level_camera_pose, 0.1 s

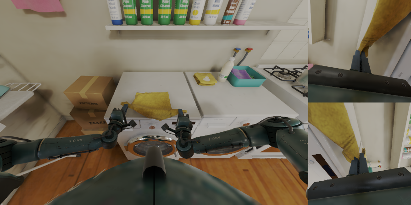R 143 435 364, 11 12 99, 1 -99 12, 2. L -162 433 398, 11 12 99, 1 99 -12, 3. Base. Head 0 45. Camera 1358, 0 71 71, 100 0 0
R536609341511512599501401512002 L460608350511512599501599488003 B500500500 E500500

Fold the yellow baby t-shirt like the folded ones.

R536612341511510599501400510000 L460612349511509599501600490000
